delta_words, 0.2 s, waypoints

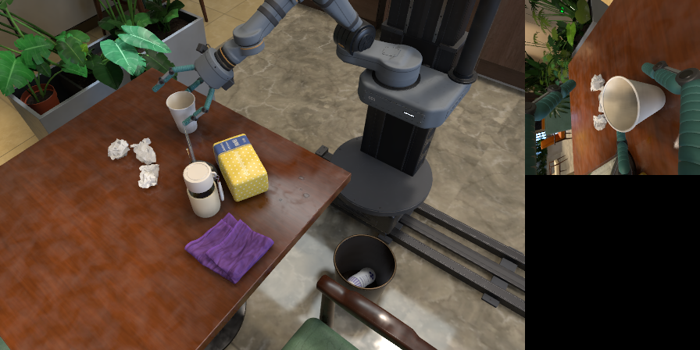R -313 776 934, -80 57 -16, 11 41 91, 128. Camera 1626, -5 77 64, 100 6 0

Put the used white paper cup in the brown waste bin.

R tipaway 0
